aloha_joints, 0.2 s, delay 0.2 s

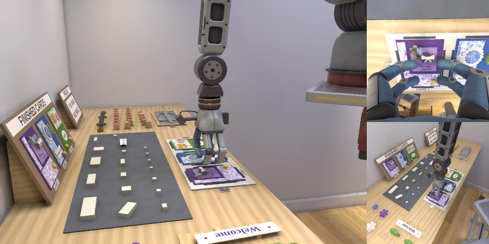R joints -41 54 122 4 4 84, 503 282 34, -1 0 -100, 69 -72 -1, 35, tips 18 -26 131, 18 25 130, -18 25 130, -18 -25 131. Torso joints 564. Base. Camera 142 1018 351, 50 -83 -24, -86 -52 0
[-0.715, 0.940, 2.134, 0.065, 0.075, 1.461, 0.28, 0.018, -0.026, 0.131, 0.018, 0.025, 0.130, -0.018, 0.025, 0.130, -0.018, -0.025, 0.131, 0.564, 0.000, 0.000, 0.000]

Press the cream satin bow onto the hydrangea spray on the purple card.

[-0.707, 0.797, 2.183, 0.028, 0.169, 1.490, 0.55, 0.018, -0.044, 0.145, 0.018, 0.043, 0.146, -0.018, 0.043, 0.146, -0.018, -0.044, 0.146, 0.564, 0.000, 0.000, 0.000]
